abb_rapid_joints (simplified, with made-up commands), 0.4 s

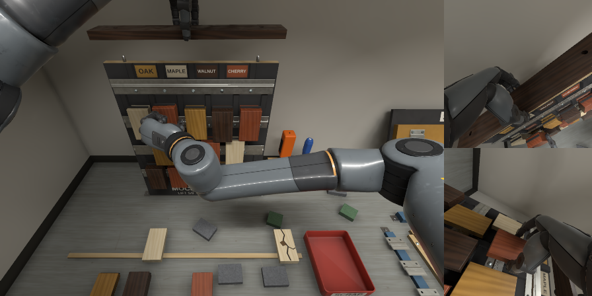R joints 77 37 -86 107 -19 -51 28, 598 147 375, 99 0 -15, 2 99 14, 34, tips 16 10 124, 26 75 125, 6 45 63, -14 43 56. L joints 100 43 -52 78 70 -98 51, 662 73 578, 0 0 -100, -100 0 0, 52, tips 17 -11 123, 27 -80 125, 6 -80 125, -16 -81 121. Torso joints 712. Base. Head 0 40. Camera 137 0 677, 76 0 -64, 0 -100 0
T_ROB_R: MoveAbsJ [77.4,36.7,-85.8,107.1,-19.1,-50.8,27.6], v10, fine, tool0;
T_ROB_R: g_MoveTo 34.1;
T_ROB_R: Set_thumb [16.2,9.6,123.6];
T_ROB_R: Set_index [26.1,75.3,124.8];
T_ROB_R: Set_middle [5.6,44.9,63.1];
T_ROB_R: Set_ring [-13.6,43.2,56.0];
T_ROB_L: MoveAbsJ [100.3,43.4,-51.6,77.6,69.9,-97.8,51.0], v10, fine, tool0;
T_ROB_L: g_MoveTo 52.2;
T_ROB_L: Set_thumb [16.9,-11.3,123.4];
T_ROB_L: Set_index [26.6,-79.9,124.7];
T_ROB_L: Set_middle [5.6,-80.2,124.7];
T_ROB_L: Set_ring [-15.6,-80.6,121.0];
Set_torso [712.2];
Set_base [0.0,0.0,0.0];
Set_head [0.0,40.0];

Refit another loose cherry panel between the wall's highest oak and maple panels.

T_ROB_R: MoveAbsJ [77.2,35.9,-84.8,102.1,-19.7,-46.5,28.1], v80, fine, tool0;
T_ROB_R: g_MoveTo 19.1;
T_ROB_R: Set_thumb [19.3,30.7,121.5];
T_ROB_R: Set_index [24.1,54.5,119.8];
T_ROB_R: Set_middle [5.6,45.0,63.1];
T_ROB_R: Set_ring [-13.4,43.3,56.1];
T_ROB_L: MoveAbsJ [100.4,43.4,-51.5,77.6,69.9,-97.9,51.0], v10, fine, tool0;
T_ROB_L: g_MoveTo 37.2;
T_ROB_L: Set_thumb [18.6,-38.2,118.5];
T_ROB_L: Set_index [27.5,-64.6,122.6];
T_ROB_L: Set_middle [4.6,-70.0,122.9];
T_ROB_L: Set_ring [-18.6,-76.5,120.1];
Set_base [-0.1,0.0,0.0];
